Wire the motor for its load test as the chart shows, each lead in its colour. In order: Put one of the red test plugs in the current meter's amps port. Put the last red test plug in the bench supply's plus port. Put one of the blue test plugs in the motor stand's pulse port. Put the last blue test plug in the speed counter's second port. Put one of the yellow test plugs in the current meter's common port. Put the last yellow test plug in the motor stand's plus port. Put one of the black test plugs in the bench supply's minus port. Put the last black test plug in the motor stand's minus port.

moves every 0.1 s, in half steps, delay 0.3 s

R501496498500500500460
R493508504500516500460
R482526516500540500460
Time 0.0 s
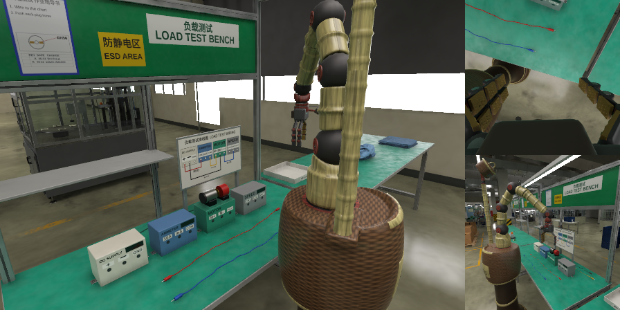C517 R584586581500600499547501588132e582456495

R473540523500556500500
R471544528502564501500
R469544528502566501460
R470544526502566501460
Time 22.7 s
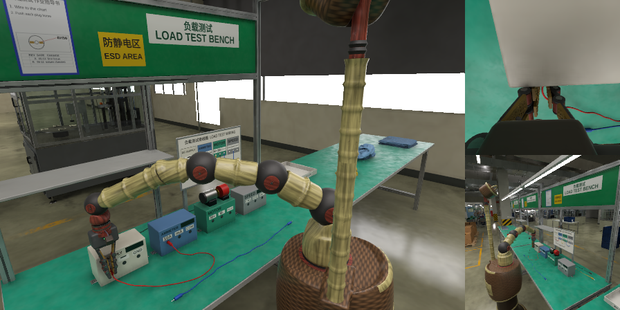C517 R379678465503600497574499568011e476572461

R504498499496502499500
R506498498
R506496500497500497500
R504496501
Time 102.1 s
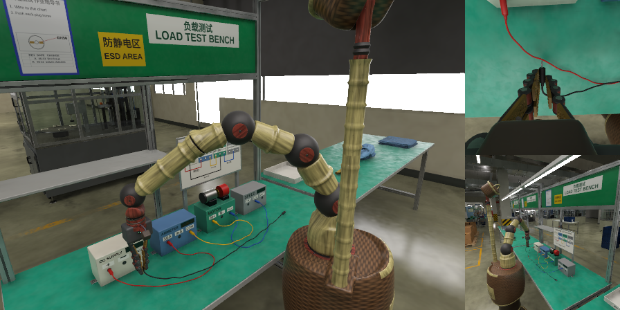C517 R414664452500600500574500567011e505540460

hold
hold
R479514515
R457532530500498500500
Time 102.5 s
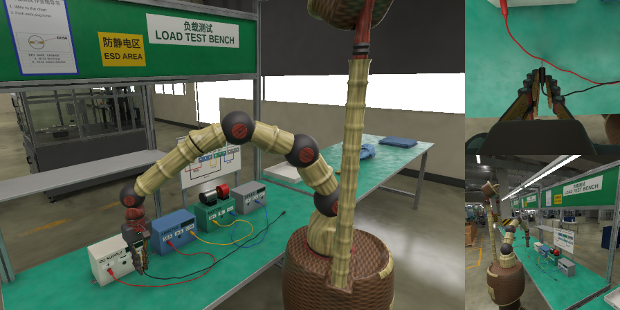C517 R414664453500600500574500567011e506539460

R443546540
R440542545500498500500
R451534544501498502500
R462522539
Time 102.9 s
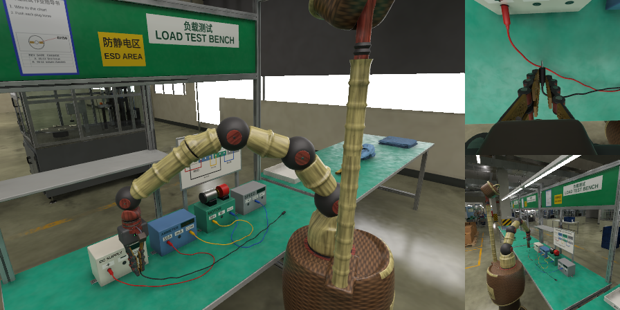C517 R408669456501600500573500568011e501544461

R471512534
R479508527
R488504516
hold
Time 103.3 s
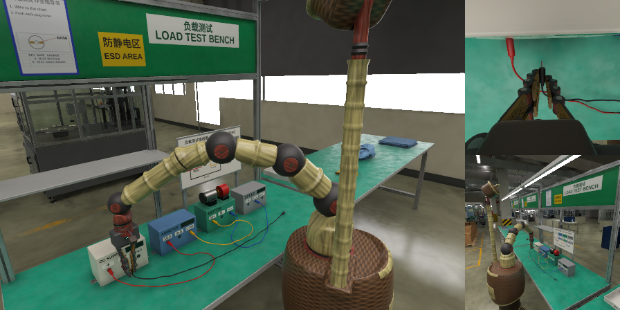C517 R396677466501600500573500569011e492558466

hold
hold
hold
hold
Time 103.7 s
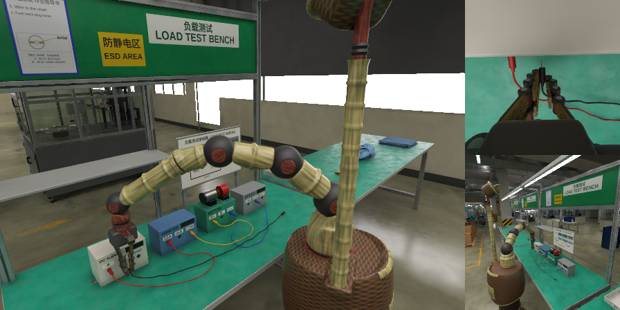C517 R395678468500600500573500569011e490560467

R503494503
R504494505
hold
R504496501
hold
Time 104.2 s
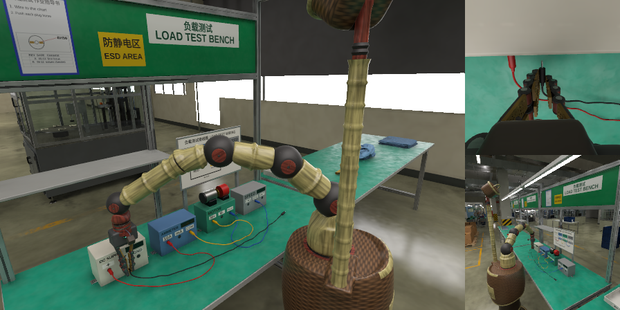C517 R395677468500600500573500569011e490560468

hold
R498494509
R495494518500498500500
R494494521
R494496516
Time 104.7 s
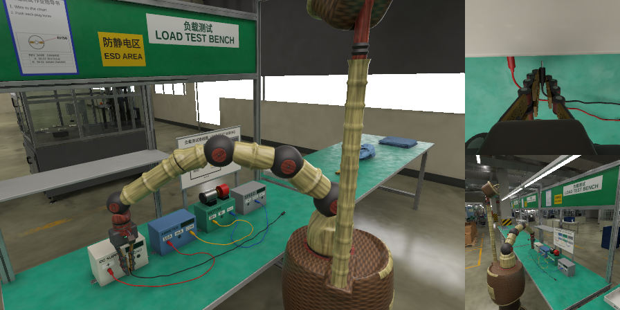C517 R395677468500600500573500569011e490560468

R493494512
R493494511
R489492514502500501500
R485490519503500503500
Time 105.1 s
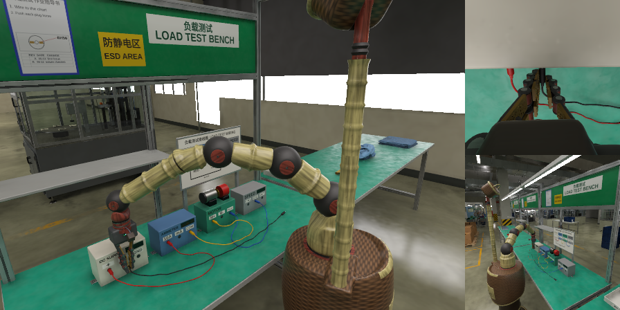C517 R393677472500600500572500569011e489562470

R482488522504500505500
R480486525
R482488522
R486494517
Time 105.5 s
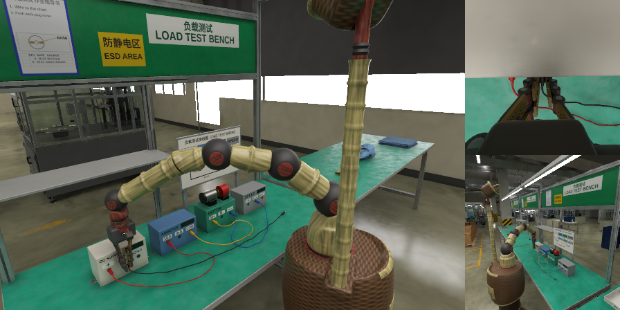C517 R391677474501600500572499569011e488565471

R495496506502500506500
R505496496501500504500
R508496493501500502500
hold
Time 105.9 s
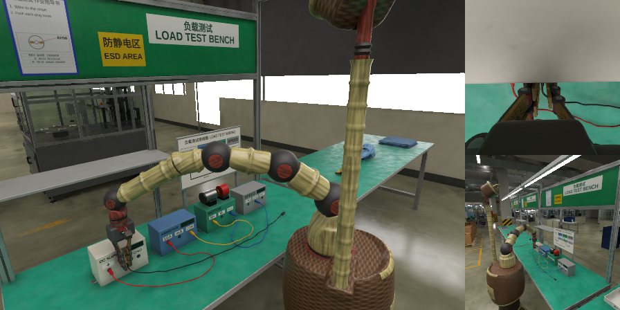C517 R390677475501600500572499569011e487566471

hold
R508496498500500500514
hold
hold
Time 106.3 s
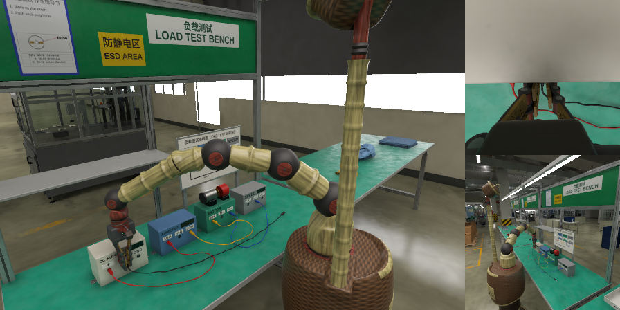C517 R390677475500600500572500569011e488564471

hold
hold
hold
hold
